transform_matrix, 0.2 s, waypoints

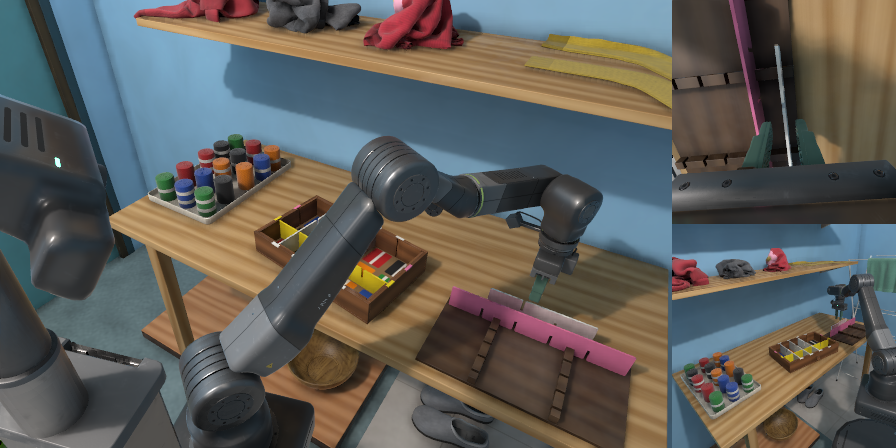R 433 -546 104, 0 0 -100, 95 -32 -1, 26. Base. Camera -315 -293 768, 78 19 -60, 24 -97 1
matrix: 0.318 0.948 -0.004 0.433 0.948 -0.318 0.004 -0.546 0.003 -0.005 -1.000 0.104; gripper: 0.026
base: 0.000 0.000 0.000

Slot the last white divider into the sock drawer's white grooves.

matrix: 0.303 0.953 -0.002 0.430 0.953 -0.303 0.002 -0.563 0.001 -0.002 -1.000 0.097
